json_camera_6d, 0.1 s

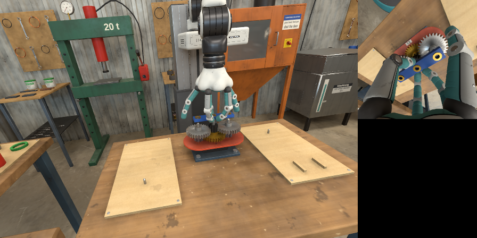R 108 -11 521, 8 90 43, 14 42 -90, 22, tips 0 -20 146, 89 -29 145, 11 15 145, -10 16 145, -89 -29 145. Base. Camera 350, -8 -90 -43
{"arm": {"position": [0.108, -0.011, 0.521], "rotation": [0.987, -0.131, 0.088, 0.135, 0.417, -0.899], "gripper": 0.022, "thumb": [0.000, -0.020, 0.146], "index": [0.089, -0.029, 0.145], "middle": [0.011, 0.015, 0.145], "ring": [-0.010, 0.016, 0.145], "little": [-0.089, -0.029, 0.145]}, "base": [0.000, 0.000, 0.000]}

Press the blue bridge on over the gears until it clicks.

{"arm": {"position": [0.109, 0.000, 0.526], "rotation": [0.987, -0.132, 0.087, 0.135, 0.418, -0.899], "gripper": 0.008, "thumb": [0.000, 0.006, 0.129], "index": [0.089, -0.029, 0.145], "middle": [0.002, -0.005, 0.132], "ring": [-0.003, -0.006, 0.132], "little": [-0.090, -0.029, 0.145]}, "base": [0.000, 0.000, 0.000]}
